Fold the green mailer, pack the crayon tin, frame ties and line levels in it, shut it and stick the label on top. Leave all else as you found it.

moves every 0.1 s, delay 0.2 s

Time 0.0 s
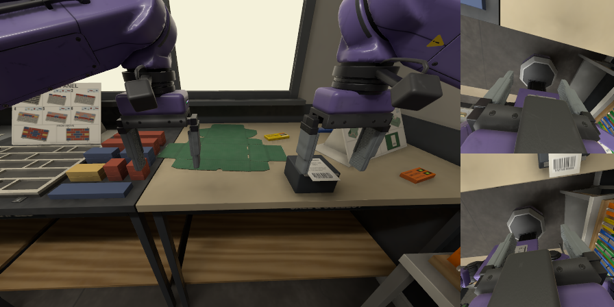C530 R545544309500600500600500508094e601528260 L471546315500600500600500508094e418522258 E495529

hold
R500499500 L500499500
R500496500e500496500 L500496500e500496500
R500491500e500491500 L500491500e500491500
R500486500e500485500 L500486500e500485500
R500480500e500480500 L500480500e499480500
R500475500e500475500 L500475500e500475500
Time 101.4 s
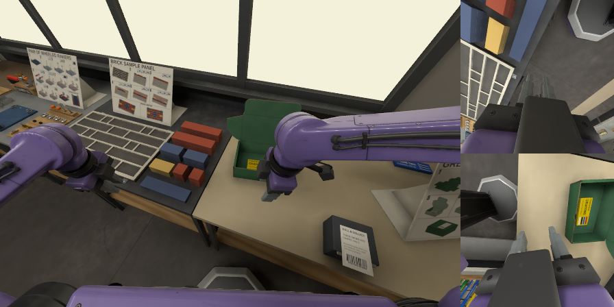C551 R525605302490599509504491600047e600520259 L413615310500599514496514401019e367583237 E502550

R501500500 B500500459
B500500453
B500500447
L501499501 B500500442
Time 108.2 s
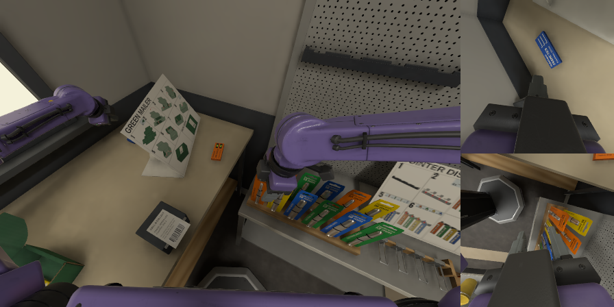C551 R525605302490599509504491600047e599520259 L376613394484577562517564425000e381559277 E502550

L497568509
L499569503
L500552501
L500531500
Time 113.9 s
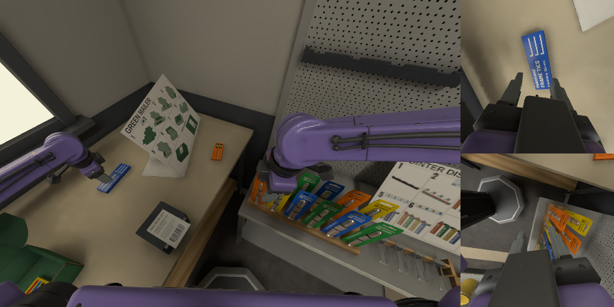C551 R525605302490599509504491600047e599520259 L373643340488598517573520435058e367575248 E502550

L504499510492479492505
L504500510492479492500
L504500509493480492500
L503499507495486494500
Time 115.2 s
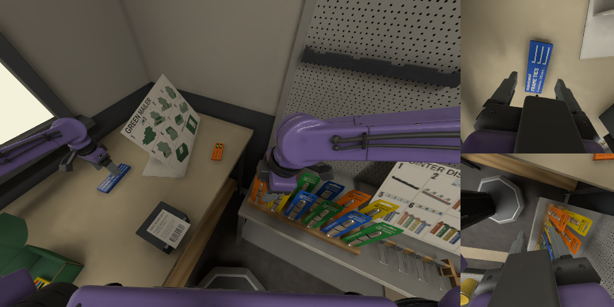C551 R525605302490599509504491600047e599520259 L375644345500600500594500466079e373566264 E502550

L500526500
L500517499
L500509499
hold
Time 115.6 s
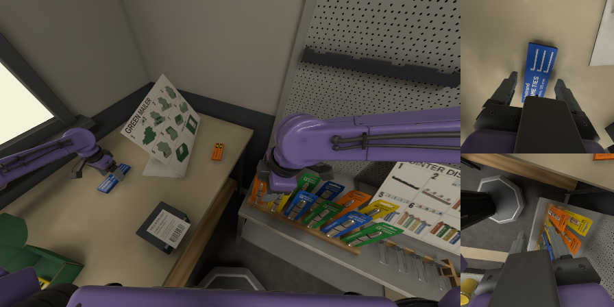C551 R525605302490599509504491600047e599520259 L375655344500600500594500467079e374567267 E502550

hold
L500500500500500500460
L500500500500500500460
L500500500500499500460
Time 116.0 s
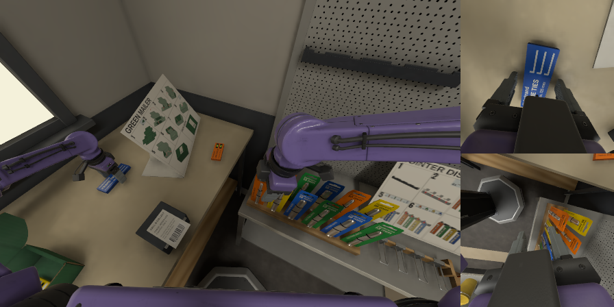C551 R525605302490599509504491600047e599520259 L375657344500600500594500467079e374568268 E502550

L500500500500499500460
L500499500500500500490
L500493500500500500490
L500483500500500500490
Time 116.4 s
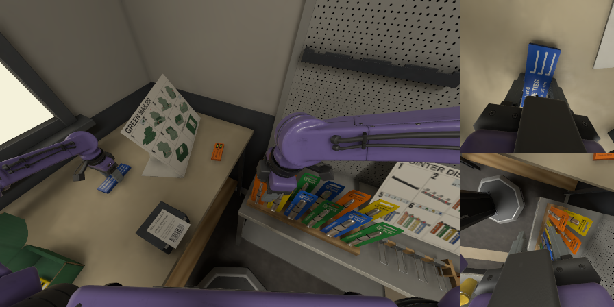C551 R525605302490599509504491600047e599520259 L375657344500600500595500468049e374568268 E502550

L501467499e495496488
L504453497500501500500e493496483
L513448489500504500500
L523451481500509500500
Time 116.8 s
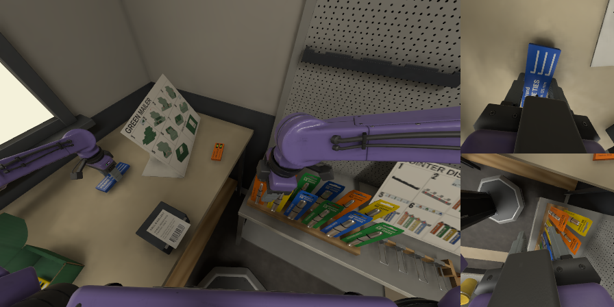C551 R525605302490599509504492600047e599520259 L375653344500600500595500468049e374567266 E502550

L534462472500513500500
L542471466500516500500
L547479462499517500500
L549482460499518500500
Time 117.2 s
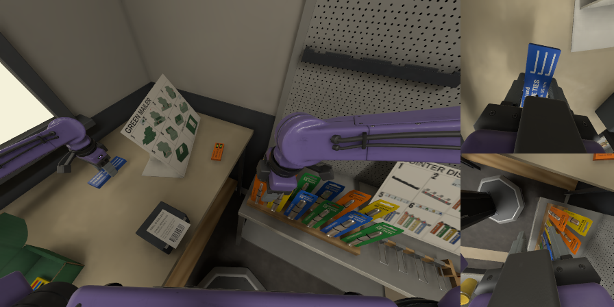C551 R525605302490599509504492600047e599520259 L380638340500600501592501461049e370567258 E502550

L550484459499518500500
L550485459499518500500
L550485459499518500500
L547486461499517500500
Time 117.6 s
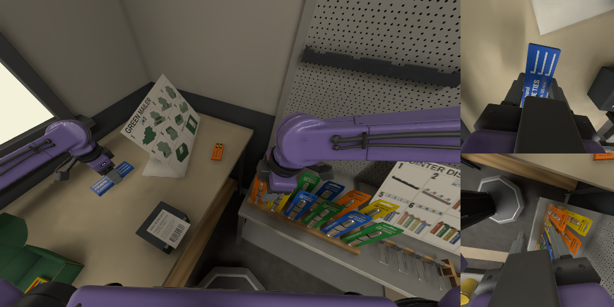C551 R525605302490599509504492600047e599520259 L395632328499600501584501445049e367573248 E502550

L534490471500513500500
L520494482
hold
L503499497
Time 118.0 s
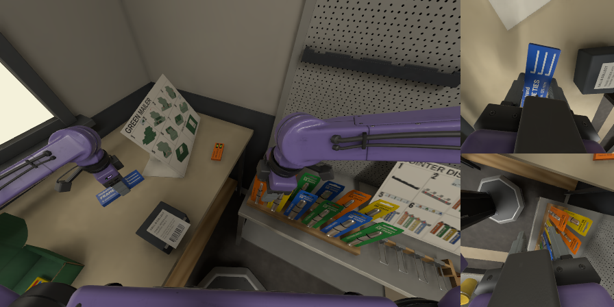C551 R525605302490599509504492600047e599520259 L409628316499600500572501431049e366577244 E502550

hold
hold
hold
hold
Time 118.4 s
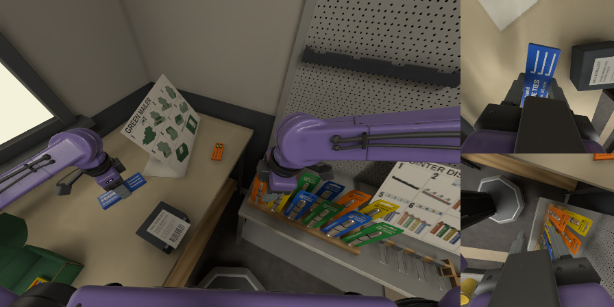C551 R525605302490599509504491600047e599520259 L411628314499600501570501429049e367578243 E502550

B500500502
B499500510
B497500522
B495500535
B494500545
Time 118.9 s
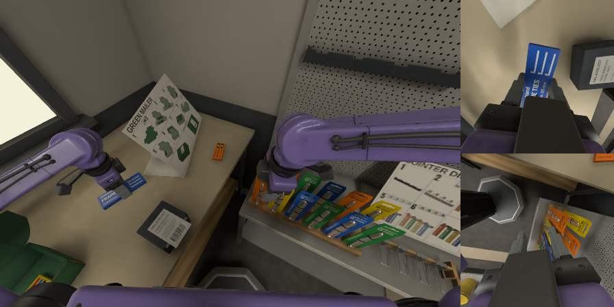C551 R525605302490599509504492600047e599520258 L411628314499600500570501429049e366578244 E502550

L498499498 B493500555
R499500500 B492500563
B491499570
B490499576
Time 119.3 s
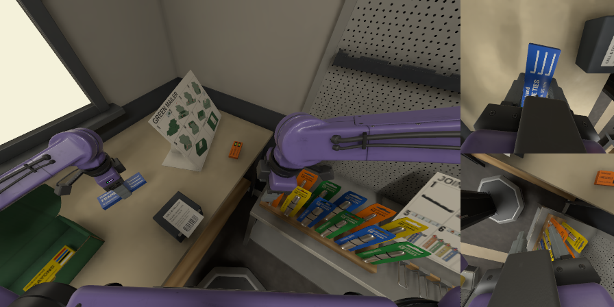C551 R525605302490599509504492600047e600520257 L411628314499600500570501429049e367578246 E502550

B490499579
B489499581
B489499581
B490499580
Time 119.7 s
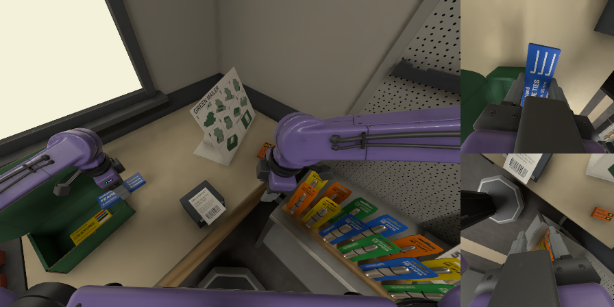C551 R525605302490599509504492600047e601520257 L411628314500600501570501429049e367579247 E502550

B490499576
R500500500 B491499571
B492499564
B493499556
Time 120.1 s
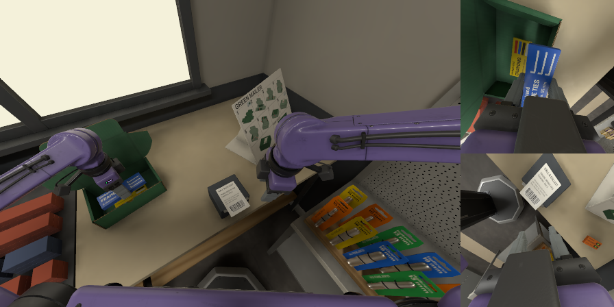C551 R525605302490599509504492600047e600520257 L411628314500600501570501429049e367579246 E502550

R501500500 B494499547
B495500536
B497500525
R502500500 L502499501 B498500513
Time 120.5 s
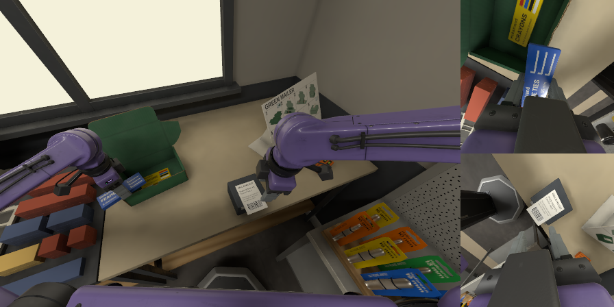C551 R525605302490599509504491600047e600520259 L411628314500600501570501429049e367579245 E502550

L502500502499500500500
hold
hold
hold
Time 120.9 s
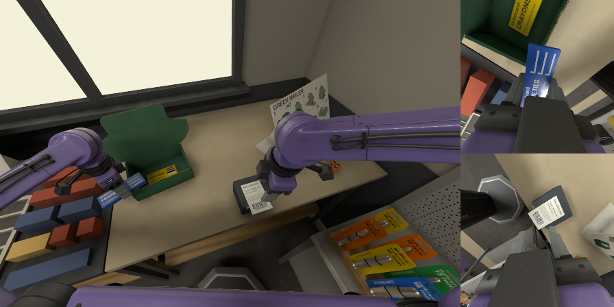C551 R525605302490599509504491600047e599520259 L411628314499600500570501429049e367578243 E502550

L500499499
hold
hold
hold
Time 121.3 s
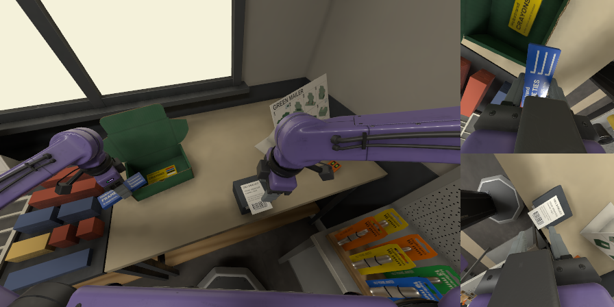C551 R525605302490599509504491600047e599520259 L411628314500600500570500429049e367578243 E502550

R519500511500496499504 L509499519500505500500
R538500522499492498507 L518499538500509500500
R554500532499489498500 L526499555500513500500
R562501536499488498504 L531499562501515500500
R564501537499488498500e535531494 L532499565502516500500e534458565
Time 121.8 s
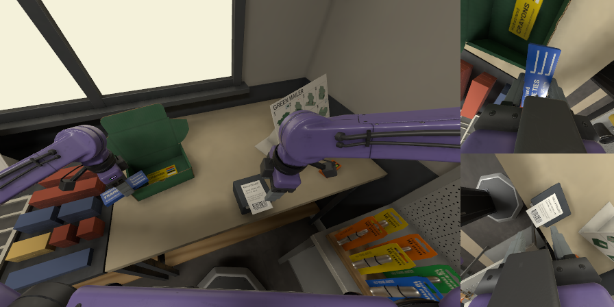C551 R529604304490599509501491600054e603522259 L413628318500600499568500426049e368572249 E502550

R563501535499488497504e530530495 L531502562502516500500e537473561
R563500535499488496500e525528497 L526517552502514500500
R563500536499487496504 L520535540502511499500
R564501537499487497500 L513552525501508499500
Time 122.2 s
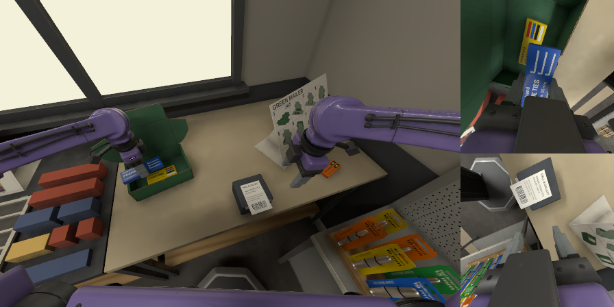C551 R547605315491599506488493599062e613531257 L421628337499600499555500417049e377557268 E502550

R564501537499487497503 L507560513
R564500536499488497500 L502554505501502500500
R563500536499488496504 L500542501e503517509
R563500536500488497500 L499526500e501512505
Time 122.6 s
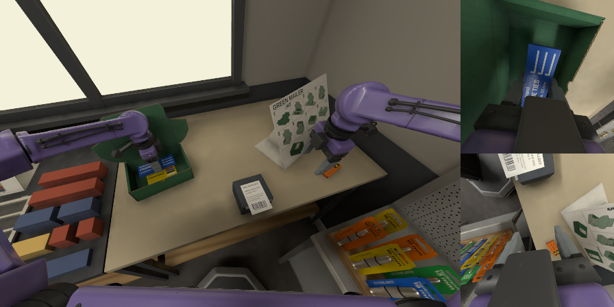C551 R567605326493600504474495596069e619539256 L427641347499600500547500411049e384558280 E502550

R563500537500487497500 L500516499
R564499537500487497500
R564501537499487496500e496513520
R562507536500487496500e494514523 L500501500
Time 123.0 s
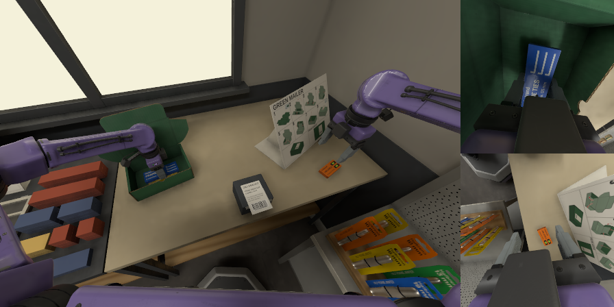C551 R586605338495600502462496592073e620543259 L427652347499600500546501411049e385562283 E502550

R557517533500488497500
R546534527500490497500
R534550520500492498500 L500501500500500500522
R520562513
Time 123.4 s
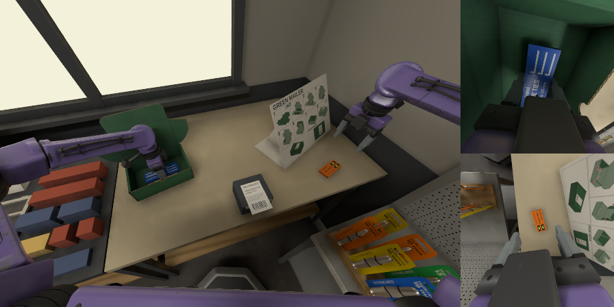C551 R606607349498600500449499586073e619547266 L427652347500600500546501411049e385563283 E502550

R510569507501497499500
R504571503
R501569501e501524510
R500551500e502521507
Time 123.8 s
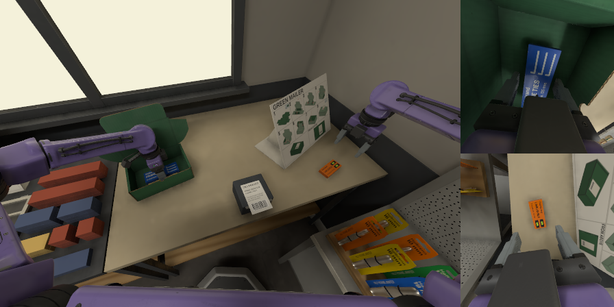C551 R614623353499600499443500582073e618553271 L427652347500600500546501411071e385563283 E502550

Re501512504
hold
hold
hold
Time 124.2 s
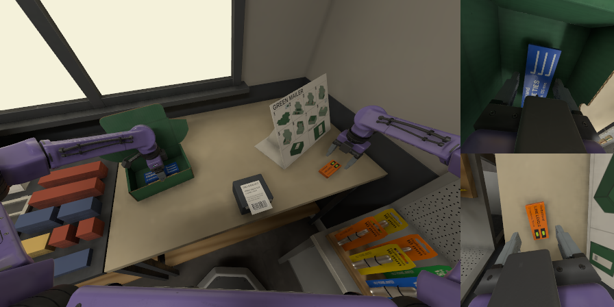C551 R615641354500600500443500582073e618560274 L427653347500600500546501411071e385563283 E502550

hold
R501518502 L500488500
R502534503500499500500 L500476500
R502542502 L500466500
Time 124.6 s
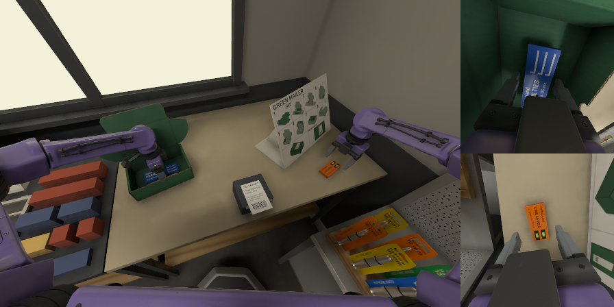C551 R615642354500600500443500582073e618560274 L427653348500600500546501411071e385563283 E502550

R502538501 L501462500500500500489
R501527500 L501457499501503500500
R500518500500500500460 L503454499501507499484
R500509500500500500460 L508456497502512498500e494490488
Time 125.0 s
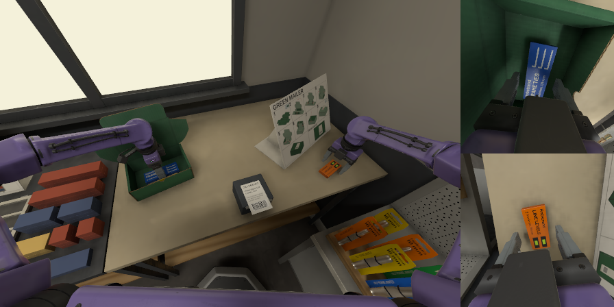C551 R615652354500600500442500582073e617564277 L427644347500600501546501411069e384559281 E502550

R500503500500500500460 L513461497503516496494e494495490
R500494500500500500460 L519467496504519496500
R500485500500500500490 L523471495504521495500
R500465500500500500490e505486490 L525473494505522496500
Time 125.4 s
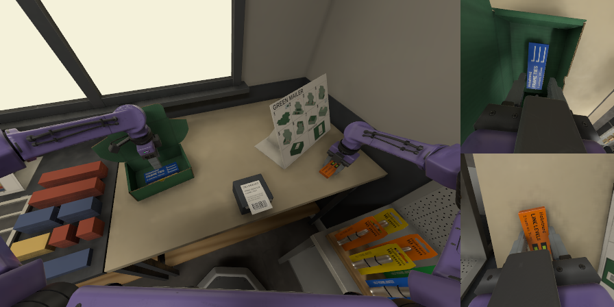C551 R615656355500600500442500582044e616566279 L429631347502600503537502407047e383556278 E502550

R498447499500500500490e507481486 L526473493505522495500
R487438495 L527472493505521495500
R473440490500501500500 L525474493504520495500
R456453485500503500500 L519481495503515497500
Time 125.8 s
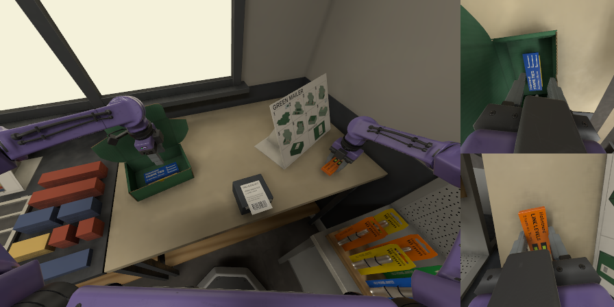C551 R615649354500600500442500582044e617563276 L436622345508599507515506401047e381555275 E502550

R444468481500507500500
R435481478499510500500e496479494
R430488476499512500500e493481499
R428492475499513500500
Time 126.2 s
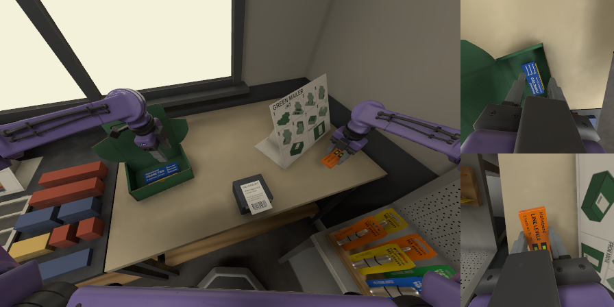C551 R604633351500600501444499583044e619555271 L443615344513599509498509400047e382554275 E502550

R428494476499514500500
R427495478499514501500
R426495481500514501500
R425496487500514501500e468480520
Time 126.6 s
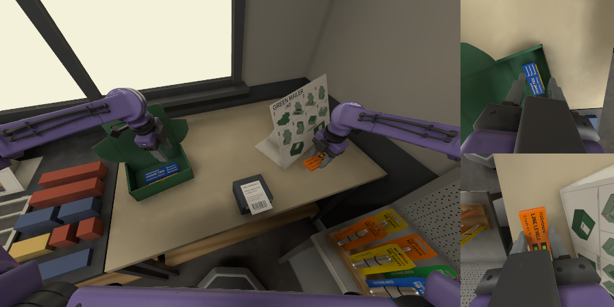C551 R583630344501600500456500590044e616548271 L443615344513599509497509400047e382554275 E502550

R425496493500514500500e461482525
R425498500500514500500
R425499506500513501500
R425499511500513501500
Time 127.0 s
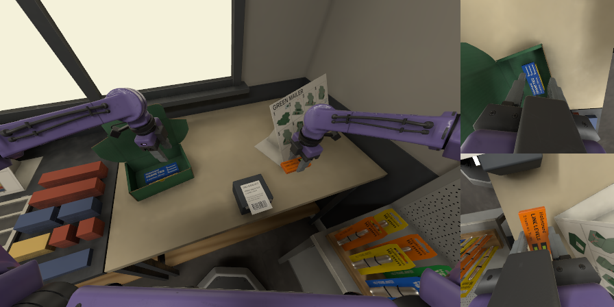C551 R560628340500600500470500595044e606541277 L443615344513599509497509400047e382554275 E502550

R425499514500513501500
R425499515500514501500e440502527
R425499516501514501500e439506524
R425500516501514501500e438510521
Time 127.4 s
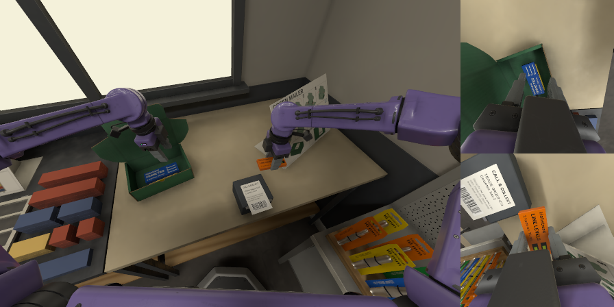C551 R537628342501600500484500599044e589538287 L443615344513599509497509400047e382554275 E502550

R429500516501513501500e439512517
R447500511
hold
hold
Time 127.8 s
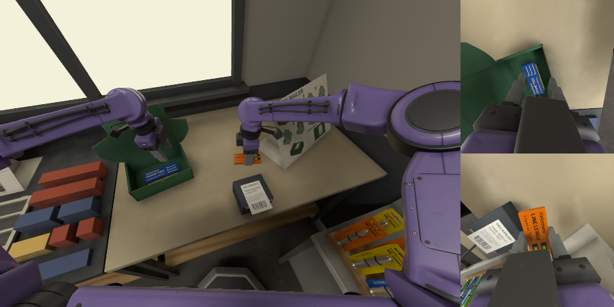C551 R515627348500600500499500600044e570540294 L443615344513599509497509400047e382554275 E502550

R497499501500501501500 L501499500
hold
hold
hold
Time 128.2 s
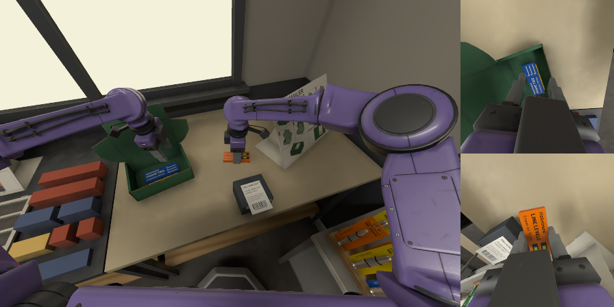C551 R507627349500600500503500600044e564541295 L443615344513599509497509400047e382554275 E502550

hold
hold
B500500503
B500500513
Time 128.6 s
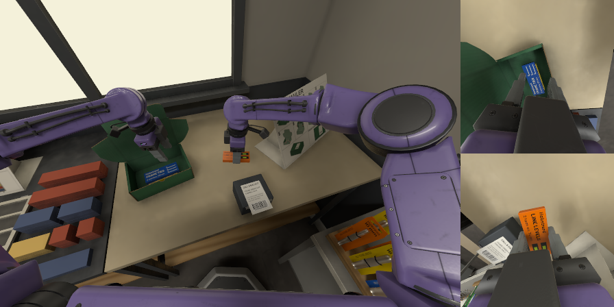C551 R507627349499600500504500600044e564542295 L443615344513599509497509400047e382554275 E502550

B501500528
L498500499 B501500544
R497500500500500499500 B502500556
B502500566
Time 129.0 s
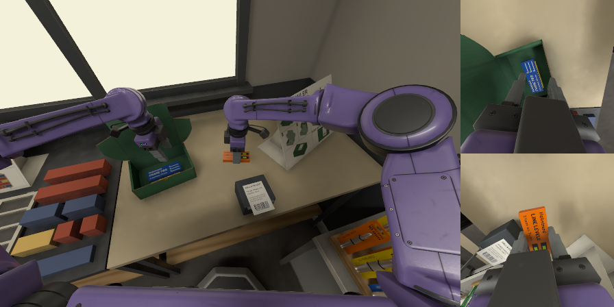C551 R507627349499600500504500600044e563542295 L443615344513599509497509400047e381553275 E502550

B502500572
L499500499 B501500576
B502500576
B502500573
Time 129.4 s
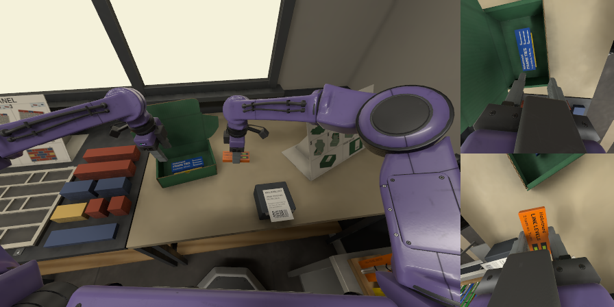C551 R507627349500600500504500600044e563542295 L443615343513599509497509400047e382554275 E502550

B502500567
B501500557
B501500545
L502499500 B501500532
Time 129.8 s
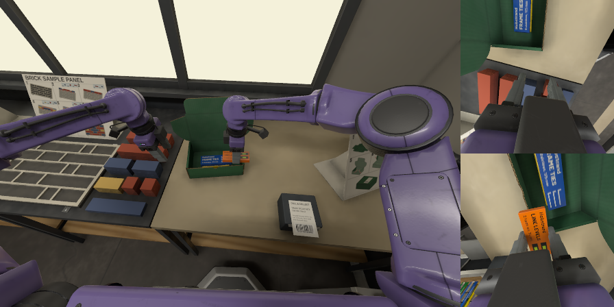C551 R507627349500600500504500600044e563542295 L443615343513599509497509400047e382554274 E502550

R502499500 L502499500500500500500 B501500517
L502500501
R503500500 L503500501
hold
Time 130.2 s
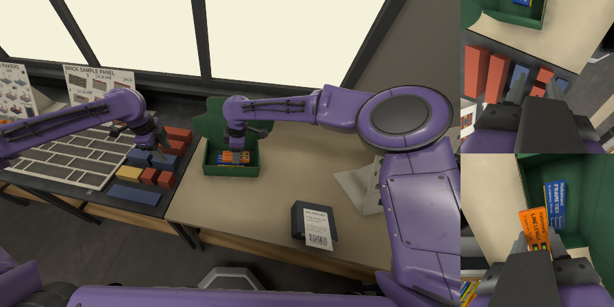C551 R507627349500600500504500600044e563542296 L443615344513599509497509400047e382554275 E502550

hold
hold
hold
R495500519
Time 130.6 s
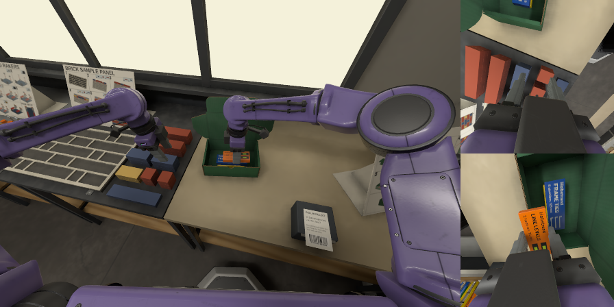C551 R507627349500600500504500600044e563542295 L443615344513599509497509400047e382554275 E502550

R490502536500501500500
R487512543
R488526539500502501500
R492542526
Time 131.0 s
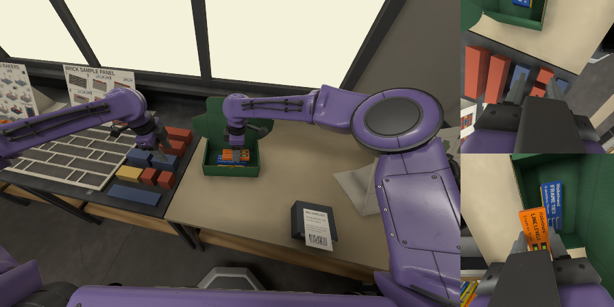C551 R506627354500600500504500600044e561544297 L443615344513599509497509400047e382554275 E502550

R496551514
R498549505
R499539501
R499526500
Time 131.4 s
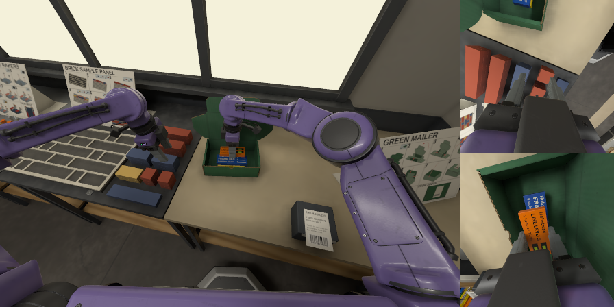C551 R503638363499600499505501600044e553557301 L443615344513599509497509400047e382553275 E502550

R500516500
R500508500
R501504499500500500522
hold
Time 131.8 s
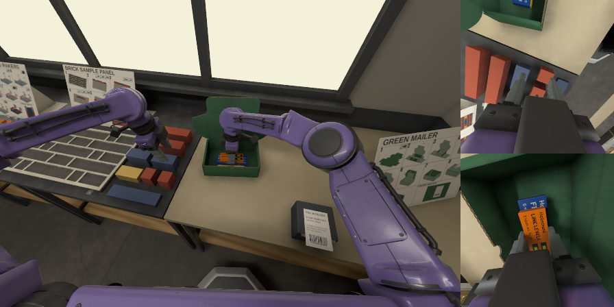C551 R503648364499600499505501600044e551563302 L443615344513599509497509400047e382554275 E502550

R500502499500500500500
hold
R500500500
hold
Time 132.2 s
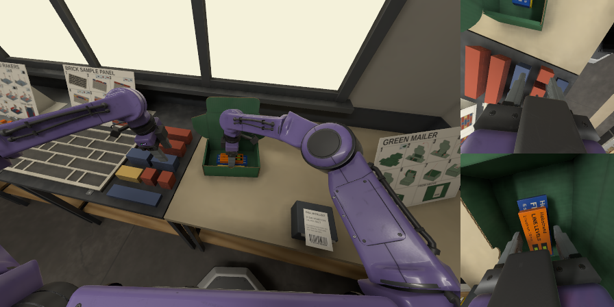C551 R503649363499600500505501600066e551563302 L443615344513599509497509400047e382554275 E502550

hold
hold
R500484500 L514494514501500499500
R501467500500500500496e508483497 L529488527502501497500
R506450500501500501500 L544483537503501496500
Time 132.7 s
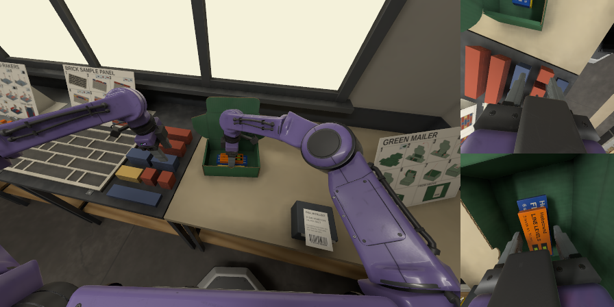C551 R503649363500600500505500600066e551563302 L443615344513599509497509400047e382554275 E502550

R513444499502499502495 L551481540503501496500
R525446497503499504500 L551480543503501495500
R535451496504499506495 L545479548503501495500e544496534
R545457495504500507500 L534479554504502495500e543502532
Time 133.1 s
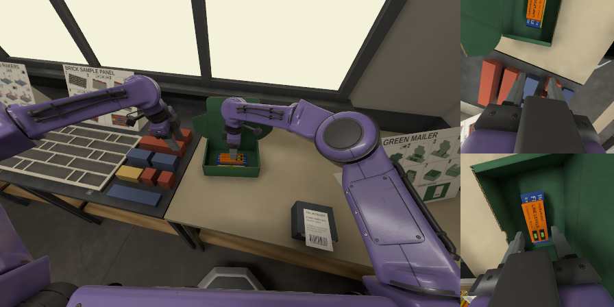C551 R505635363498600501505499600057e555556300 L455610354517598511496511401047e390550283 E502550

R550461496504500507496 L522480560504502495500e543507531
R553463498504499507500 L511480564504501495500e544511530
R553463501504499507500 L504481563504501495500
R553463506505499507500 L501486547
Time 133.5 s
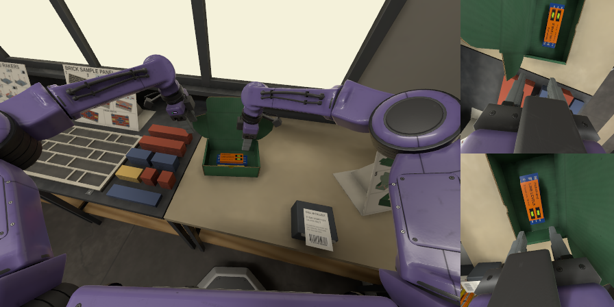C551 R518621362491599506505494600048e570544296 L466604371522597513495514401047e404549294 E502550

R551462512505499507500
R548463521505499507500e535503487
R541464529505499507500
R526471542505500507500
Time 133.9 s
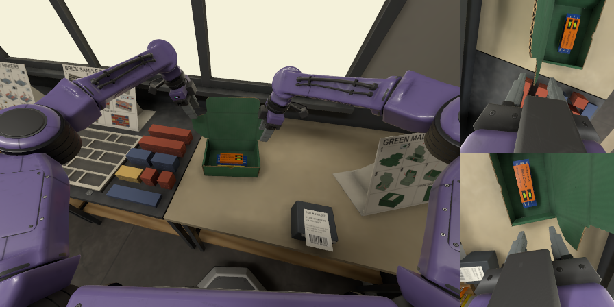C551 R534610364484598512505489599048e586539289 L466600385526596515495517402047e416552300 E502550

R512479549505500507500
R502488541 L499501501
hold
R498497510
